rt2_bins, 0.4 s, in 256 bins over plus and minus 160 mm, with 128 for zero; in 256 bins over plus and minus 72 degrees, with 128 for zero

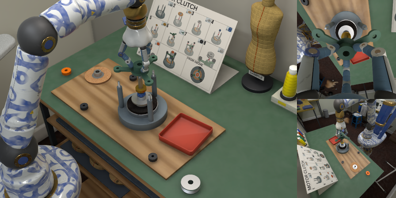R 517 -15 1027, 0 1 -100, 64 -77 0, 36, tips 0 -27 145, 22 12 145, -23 13 145. Base. Camera -227 -881 1872, 50 56 -66, 71 -70 -5

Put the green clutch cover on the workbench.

0 129 64 138 128 128 133 217 128 128 128 128 128 128 128 128 128 128 128 128
